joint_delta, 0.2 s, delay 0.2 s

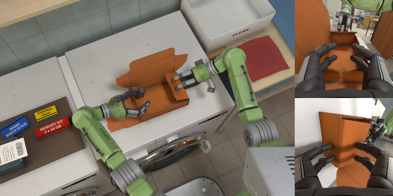R joints 12 -8 65 40 90 -116 -60, 557 -96 73, 16 77 -62, -13 64 76, 54, tips 18 -35 135, 18 34 134, -18 35 135, -18 -35 134. L joints 14 15 34 32 125 -130 35, 550 67 83, -3 -98 -17, -100 3 -1, 35, tips 18 26 146, 18 -26 146, -18 -26 147, -18 26 146. Torso joints 718. Base. Camera 117 247 1274, 34 -15 -93, -40 -91 0

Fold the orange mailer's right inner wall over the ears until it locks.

R420460542565303526579502t500500500i500501501m500501500r500500500 L500513482486503499490501i500499500m500500499r500499500 B500500500
